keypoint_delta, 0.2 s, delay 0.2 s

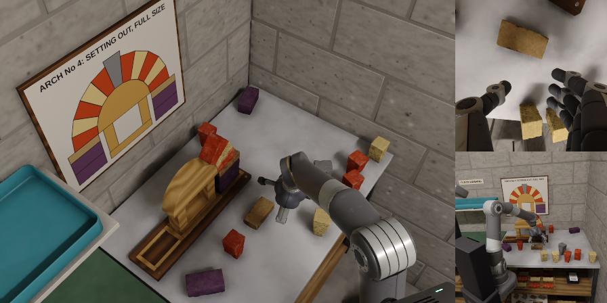R 185 1262 816, 0 97 23, 35 -21 91, 69, tips 0 -49 176, 30 44 178, 0 43 178, -30 43 178. Base. Camera 1376, 0 77 64, 100 1 0

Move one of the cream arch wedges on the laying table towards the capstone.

R492493508574492472562499468t500503500i500499500m500501500r500501500 B500500500
